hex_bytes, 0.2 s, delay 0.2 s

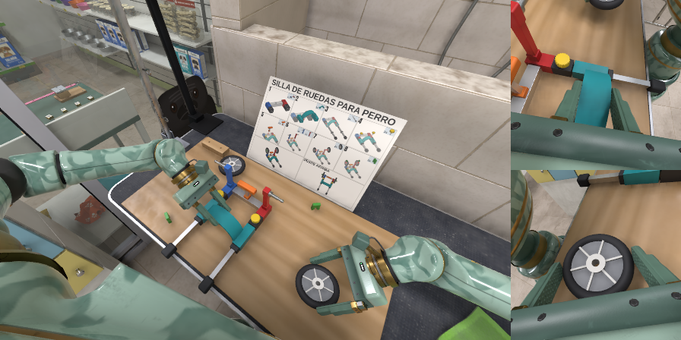R 146 532 107, -78 62 -7, 7 21 97, 98. L -95 512 269, 61 65 -45, -60 0 -80, 39. Base. Head 22 50. Camera 601, 0 77 64, 100 0 0

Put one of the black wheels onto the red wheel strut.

8618487DF7FF83F9CA33A800800800800800800BB7800800800800800
